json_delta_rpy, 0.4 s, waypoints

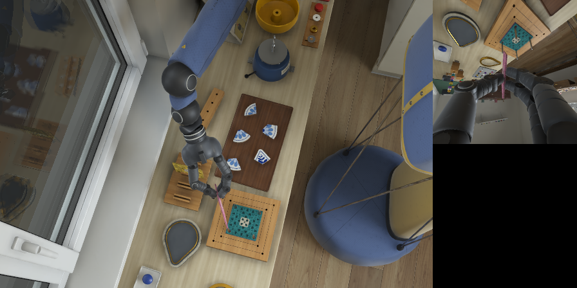R 621 246 230, -37 60 -71, -89 -45 9, 0, tips 0 -12 176, 15 10 178, -15 10 178. Camera 507 577 1625, 9 -32 -94, -99 -15 -5

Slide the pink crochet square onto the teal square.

{"arm": {"position": {"x": -35.5, "y": -2.5, "z": -13.2}, "rotation": {"roll": 1.7, "pitch": 21.6, "yaw": -19.9}, "thumb": {"thumb_x": 0.0, "thumb_y": 7.9, "thumb_z": -3.2}, "index": {"index_x": 0.0, "index_y": -6.3, "index_z": -2.3}, "middle": {"middle_x": 0.0, "middle_y": -6.2, "middle_z": -2.6}}}
